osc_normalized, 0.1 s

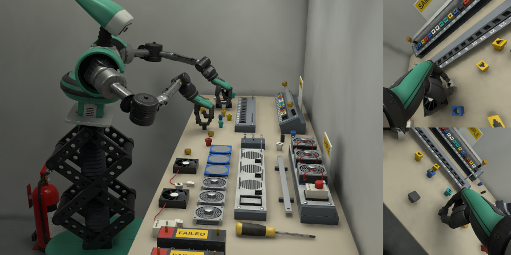R 477 -117 892, 1 1 -100, 99 14 1, 8, tips 15 31 124, 15 63 125, 6 43 72, -10 41 64, -21 39 57. L 604 175 895, 0 1 -100, -99 14 0, 5, tips 15 -31 124, 16 -60 125, 6 -43 72, -10 -40 64, -21 -39 58. Base. Camera 277 -2071 1509, 7 95 -31, 100 -8 -1

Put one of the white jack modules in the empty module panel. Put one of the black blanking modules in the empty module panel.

[0.004, 0.003, 0.036, -0.001, -0.006, -0.007, 1.00, 0.001, 0.006, -0.001, 0.000, 0.000, 0.000, 0.000, 0.001, -0.007, 0.000, 0.000, -0.008, 0.000, 0.000, 0.000, -0.003, -0.003, 0.041, 0.000, 0.001, -0.014, 1.00, 0.000, 0.000, 0.000, 0.002, 0.006, -0.002, 0.000, 0.000, -0.006, 0.000, 0.000, -0.008, 0.000, 0.000, 0.000, 0.000, 0.000, 0.000]
